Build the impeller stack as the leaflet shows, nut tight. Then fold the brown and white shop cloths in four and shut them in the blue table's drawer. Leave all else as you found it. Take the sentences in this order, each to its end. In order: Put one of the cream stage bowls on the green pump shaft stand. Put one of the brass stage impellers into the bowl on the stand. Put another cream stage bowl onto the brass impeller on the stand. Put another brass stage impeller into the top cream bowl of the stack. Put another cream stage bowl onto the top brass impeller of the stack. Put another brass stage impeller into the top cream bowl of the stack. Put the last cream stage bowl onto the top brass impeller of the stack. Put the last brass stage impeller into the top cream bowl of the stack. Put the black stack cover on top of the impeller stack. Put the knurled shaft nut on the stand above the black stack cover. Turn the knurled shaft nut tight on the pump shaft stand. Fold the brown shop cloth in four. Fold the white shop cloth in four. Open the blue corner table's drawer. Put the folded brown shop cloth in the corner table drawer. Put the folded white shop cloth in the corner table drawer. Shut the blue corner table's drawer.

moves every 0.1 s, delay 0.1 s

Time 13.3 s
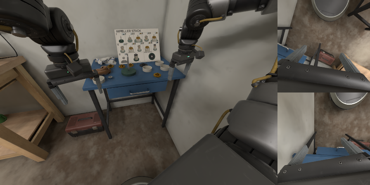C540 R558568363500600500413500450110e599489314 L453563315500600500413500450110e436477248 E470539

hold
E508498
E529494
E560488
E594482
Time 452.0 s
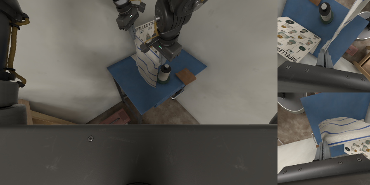C563 R533584333512597520441490580002e571479299 L499584381526596507444521420002e445505321 E500562

hold
hold
hold
hold
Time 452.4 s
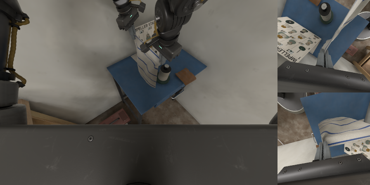C563 R533584333512597520441490580002e571479299 L499584381526596507444521420002e445505321 E500562

hold
hold
hold
hold
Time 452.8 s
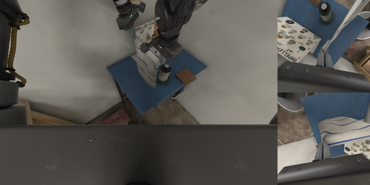C563 R533584333512597520441490580002e571479299 L499584381526596507444521420002e445505321 E500562

hold
hold
R502503499 L500502501
R503507499 L501506501
R505513501 L504512500
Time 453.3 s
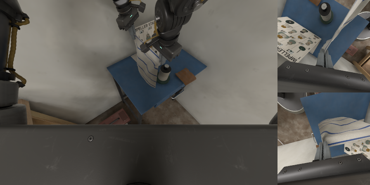C562 R533585333512597520441490580002e571479300 L499585381526596507444521420002e445505321 E500562

R506518502 L507518500501499500500
R505522502 L507522499
R502525500 L505525497502499501500
R497526497 L499526493502500500500
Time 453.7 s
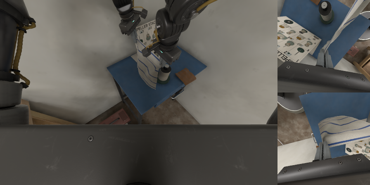C562 R535591334512597519441491580002e571483304 L501591381525596508445521419002e446509322 E500562

R492525494500500501500 L494525491503500500500
R487524491499500502500 L488524489503499500500
R485523489 L486524489504499500500e476511505
R485524489499500501500 L485524489503499499500e472515506
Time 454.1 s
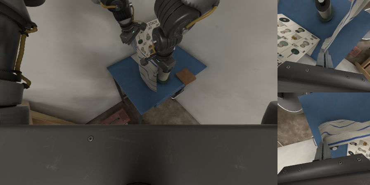C563 R533601332511598519441491580002e568489310 L500601378525596512446524420002e442512324 E500562

R484524489499500501500 L484524489503499499500e474515505
R484523489499500502500 L484523489
R484522488e481515507 L484522488502500500500
R484522487499500502500e480516507 L484521487502500499500
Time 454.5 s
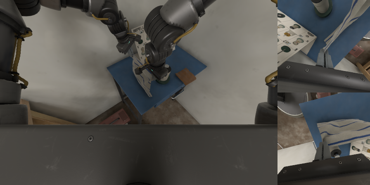C563 R526611327510598517441491580002e561496314 L494611373525595516447528420002e432517326 E500562

R483522487499500502500e480516507 L484521487502500498500
R483521488499500502500e484519509 L483522488
R483522488498500502500e487524511 L482522488501500499500
R483521488498500502500e492529513 L483522488501500498500e475518500
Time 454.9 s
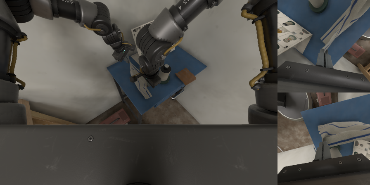C562 R520620323507598516441491580002e553503318 L487619369527595519447531421002e423522326 E500562

R483522487499500502500e493533514 L483521487e472523499
R483522487499500502500e493534513 L483521487501500498500
R483521488499500502500e491530510 L483521488502500499500
R483520488499500502500e490530508 L482522487502500499500e476521497
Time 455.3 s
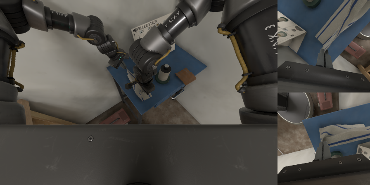C563 R513628318504599514442491581002e549515322 L480628364529594520448533421002e413529326 E500562

R483520487499500502500e490532507 L482520487501500498500e473525495
R482520486498500503500e490531506 L482520487501500498500e472524492
R481520486498500503500e491531505 L481519487501500498500
R481519486498500503500e491532504 L481519486
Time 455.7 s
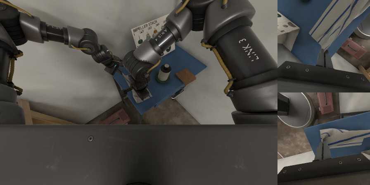C563 R505638312501599512442491581002e545531326 L472637358531592522449536422002e401539323 E500562

R481518486498500503500e490528502 L481518485501500498500
R481518486498500503500e487525499 L481518485
R480518486498500503500e489528499 L480518486502500498500
R480516485498500503500e490532499 L480517485
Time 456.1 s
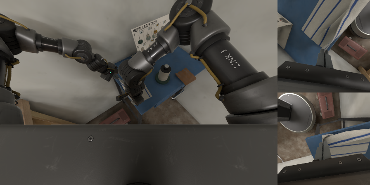C563 R498644307498600509442491581002e541539326 L465644353533592523450537422002e394544320 E500562

R479515485498500503500e489528498 L479515485501500499500
R479514484498500503500e487522496 L479513484e475515484
R478513483498500504500e490524496 L478512484e473519481
R479509484498500504500e493526496 L480510485
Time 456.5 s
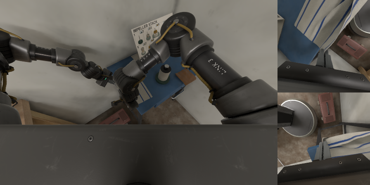C563 R490651301494600506443491581002e537550325 L457650347534591524450539423002e385549315 E500562

R482508487498500503500e494523496 L482508487
R488506491 L488506491
R493503494499500502500 L493503494
R497502497 L496502497
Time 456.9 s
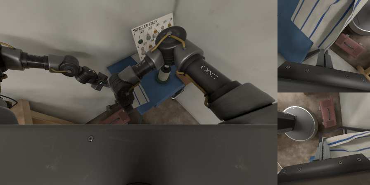C563 R483654296490599504443491582002e534558324 L450654342534591524450539423002e378553309 E500562

R499501499
hold
hold
hold
R501497501 L502498501
